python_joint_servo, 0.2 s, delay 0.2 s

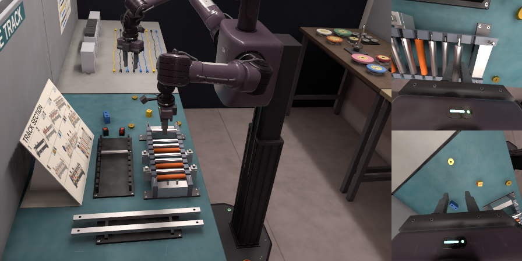R joints 141 49 -141 105 -74 27 75, 473 -315 218, 0 0 -100, -86 50 0, 40. L joints 103 19 -111 119 -70 3 9, 347 36 84, 0 1 -100, 0 -100 -1, 17. Torso joints 787. Base. Camera 499 1299 898, -18 -82 -53, -98 17 8
right.servo_j([2.454, 0.863, -2.456, 1.824, -1.289, 0.472, 1.310])
right.gripper.move(0.040)
left.servo_j([1.800, 0.331, -1.932, 2.082, -1.224, 0.046, 0.154])
left.gripper.move(0.017)
torso.move(0.787)
base.move(0.000, 0.000, 0.000)

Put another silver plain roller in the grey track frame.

right.servo_j([2.455, 0.865, -2.456, 1.826, -1.289, 0.471, 1.310])
left.servo_j([1.789, 0.327, -1.937, 2.080, -1.218, 0.035, 0.155])
left.gripper.move(0.000)
